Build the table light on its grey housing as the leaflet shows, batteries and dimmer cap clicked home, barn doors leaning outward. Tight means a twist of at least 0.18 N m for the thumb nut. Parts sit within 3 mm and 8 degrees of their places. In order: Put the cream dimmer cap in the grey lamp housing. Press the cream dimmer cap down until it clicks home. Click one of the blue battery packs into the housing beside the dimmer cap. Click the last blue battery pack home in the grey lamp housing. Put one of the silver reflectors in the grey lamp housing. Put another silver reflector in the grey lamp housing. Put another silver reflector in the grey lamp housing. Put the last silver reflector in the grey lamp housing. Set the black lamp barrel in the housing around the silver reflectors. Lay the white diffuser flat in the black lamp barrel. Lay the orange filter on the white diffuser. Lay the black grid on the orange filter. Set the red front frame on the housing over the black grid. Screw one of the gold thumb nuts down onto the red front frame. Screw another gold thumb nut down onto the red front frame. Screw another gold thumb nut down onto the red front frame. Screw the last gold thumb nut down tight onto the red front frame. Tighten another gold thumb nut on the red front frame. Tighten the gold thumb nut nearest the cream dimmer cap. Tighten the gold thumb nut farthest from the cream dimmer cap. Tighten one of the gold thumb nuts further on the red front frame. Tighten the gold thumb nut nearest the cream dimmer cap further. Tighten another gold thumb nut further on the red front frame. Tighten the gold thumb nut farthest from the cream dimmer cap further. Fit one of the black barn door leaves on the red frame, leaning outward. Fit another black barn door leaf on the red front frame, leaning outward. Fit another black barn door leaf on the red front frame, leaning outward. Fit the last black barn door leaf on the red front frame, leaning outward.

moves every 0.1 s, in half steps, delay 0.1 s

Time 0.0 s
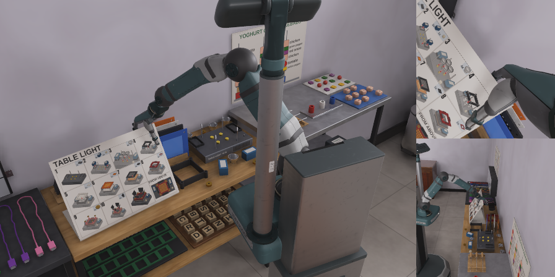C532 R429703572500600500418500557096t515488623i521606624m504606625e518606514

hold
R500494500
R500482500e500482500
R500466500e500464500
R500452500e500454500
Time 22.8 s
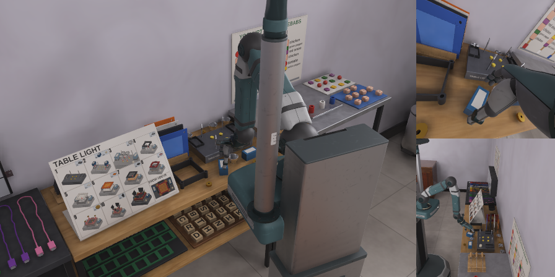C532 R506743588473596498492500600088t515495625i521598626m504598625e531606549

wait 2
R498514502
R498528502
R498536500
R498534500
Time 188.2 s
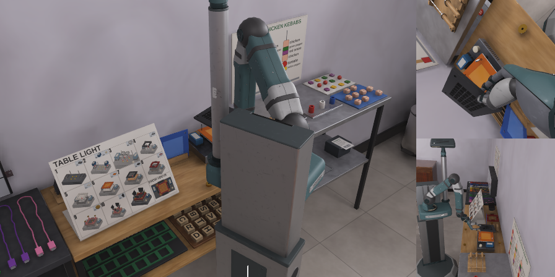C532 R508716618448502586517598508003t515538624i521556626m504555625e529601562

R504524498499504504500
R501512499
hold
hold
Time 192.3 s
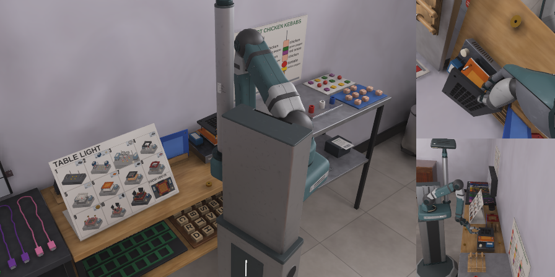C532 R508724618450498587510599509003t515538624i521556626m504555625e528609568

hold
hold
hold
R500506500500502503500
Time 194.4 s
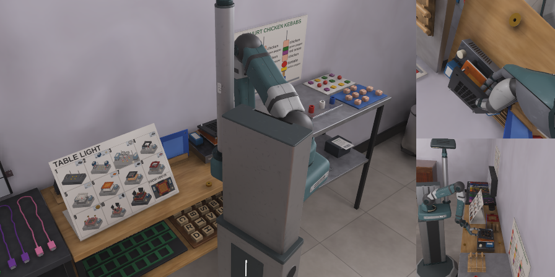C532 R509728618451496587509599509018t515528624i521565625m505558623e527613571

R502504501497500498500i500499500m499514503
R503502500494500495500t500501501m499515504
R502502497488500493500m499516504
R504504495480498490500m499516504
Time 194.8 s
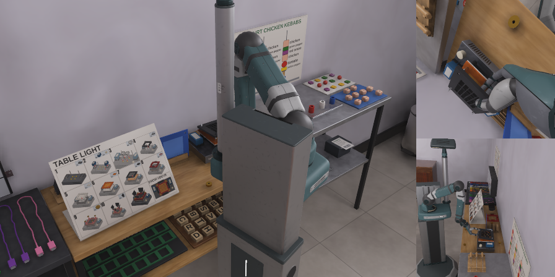C532 R509727617451500587510599506020t515528624i521565625m504562623e528611570

R504508495474498485500m499515504
R504512495469500484500
R504514495466500485500
R504516495466500485500m500508503
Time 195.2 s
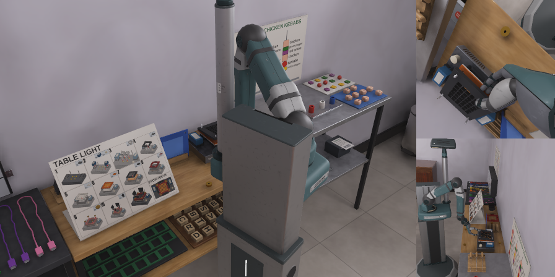C532 R510730616451525584521596484022t515529625i521565625m504568625e530602564

R504520495471500486500m500509503
R503520500477500490500i500499500m500498500
R500516500486500495500m500490498
R501510498494500498500m500490498
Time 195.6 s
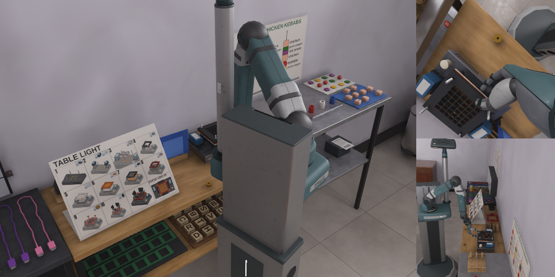C532 R510735615454542578528591469024t515529625i521565625m504571627e531601563

R502498494
R507480488
R509468482
R511466478
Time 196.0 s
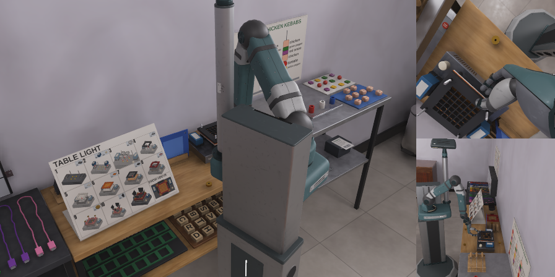C532 R511733613454542578529590468021t515529625i521565625m504565626e531599562

R508474483
R504486491
hold
hold
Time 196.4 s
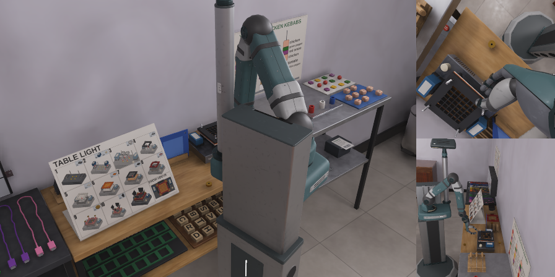C532 R512728610454542578529590468021t515529625i521565625m504565626e533594558

R500500500
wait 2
R514494508498504499500t500493499i500508500m500507499
R530488520497508498500
R556478535497514498500t500494500i500506500m500506500
R580470550497522498500
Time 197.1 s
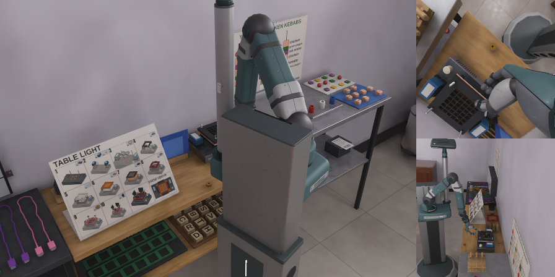C532 R516727613457544579528590465033t515523624i521571625m504571625e538592558

R597464557494526498500
R607462557492528497500
R612460554494528498500
R618460549494528498500
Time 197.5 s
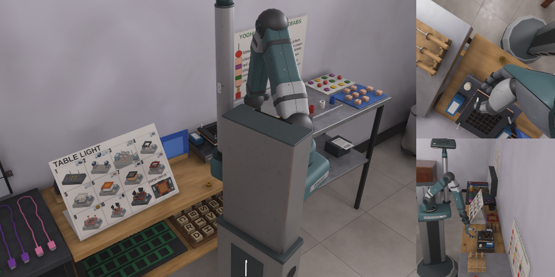C532 R537719625473548584522587457036t515522625i521572625m504573625e549588556

R620462540494526498500
R622464534493526500500
R626464529493526500500
R628462523493526500500
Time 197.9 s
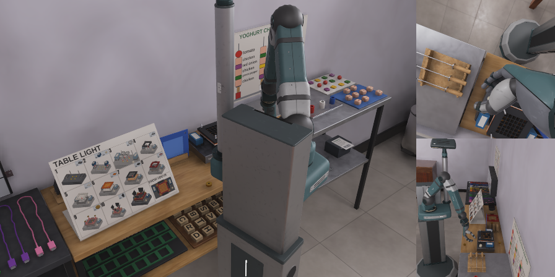C532 R562711633490552585514585449036t515522625i521572625m504573625e560586554

R626464515494526501500
R628464509494526501500
R628464503494526501500
R628464496494526501500
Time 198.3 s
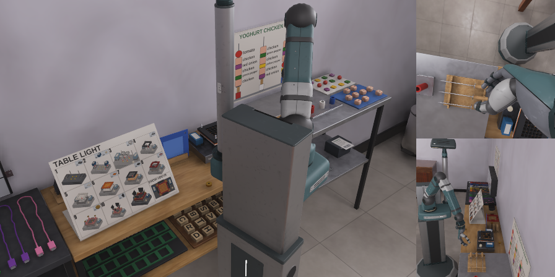C532 R585705636503556583505583444036t515522625i521572625m504573625e567585552

R627466490494524501500
R628466486494524501500
R626466479494524501500
R624466471496524502500
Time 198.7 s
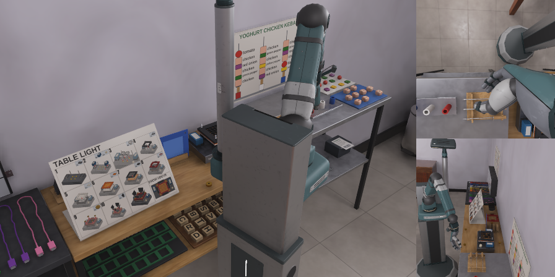C532 R611698634517560578494580440036t515522625i521572625m504573625e576585549

R624466465496524502500
R622466461495524504500
R619468454495524504500
R615468449495524504500
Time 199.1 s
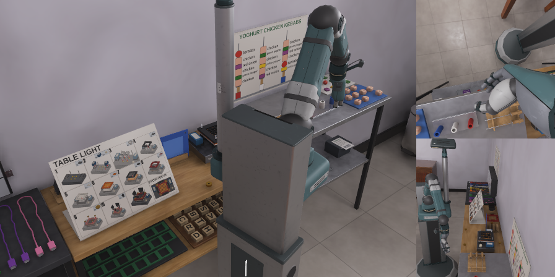C532 R637690627529563572482577439036t515522625i521572625m504573625e585586546

R609468447496522502500
R600472450496520502500
R576480462498514503500
R548488476499510502500
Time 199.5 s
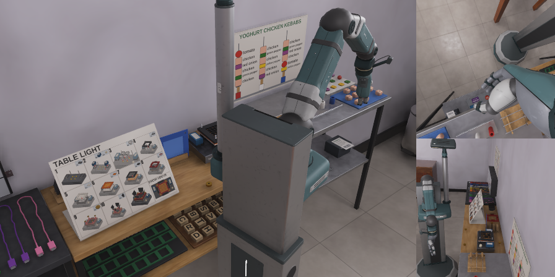C532 R660684617538566564471575440036t515522625i521572625m504573625e593587543

R522492487
hold
R501500498
hold
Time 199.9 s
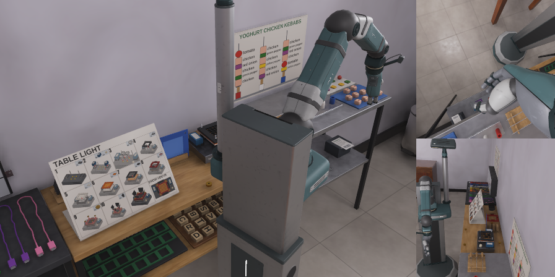C532 R666682613541567562468574441036t515522625i521572625m504573625e596588542

hold
R500500500
B498500500
B493500499
B486500499
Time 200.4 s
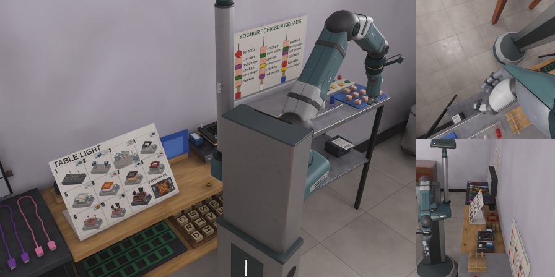C532 R666682613541567562468574441036t515522625i521572625m504573625e595588542

B478500499
B471500500
B464500500
B457500500
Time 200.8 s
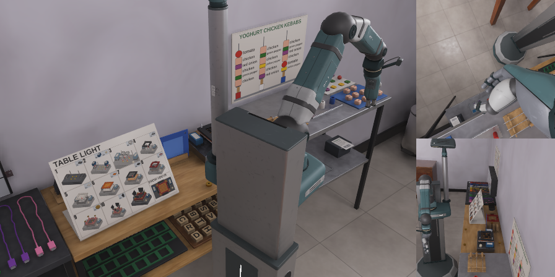C532 R660683605541567562468574441036t515522625i521572625m504573625e587588532

B451500499
B445500498
B440500497
B436500497
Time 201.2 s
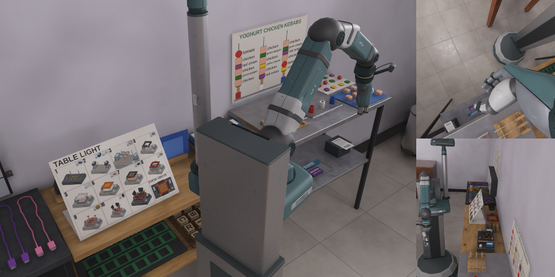C532 R648683591542567562467574441036t515522625i521572625m504573625e577588521

B433500497
B430500496
B427500496
B426500496
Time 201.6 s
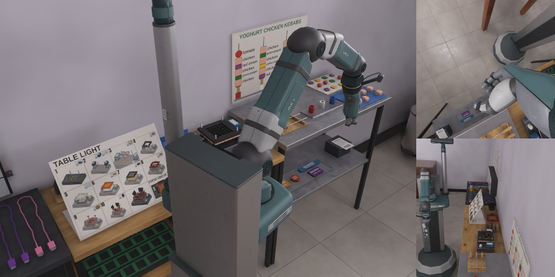C532 R630683570542567561467574442036t515522625i521572625m504573625e558588500

B425500496
B426500496
B427500496
B429500496
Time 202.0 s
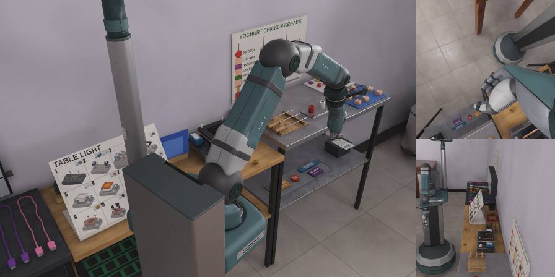C532 R609682546543567561466574442036t515522625i521572625m504573625e536588477

B431500496
B435500496
B438500496
B443500497
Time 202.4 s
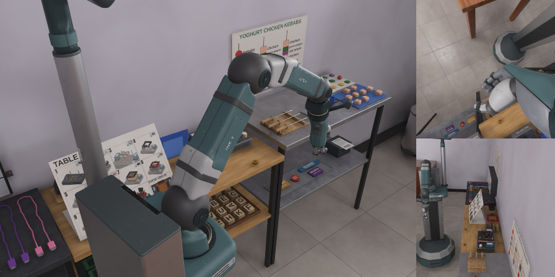C532 R590682524543567560466574442036t515522625i521572625m504573625e516588456

B449500497
B455500497
B462500498
B468500499
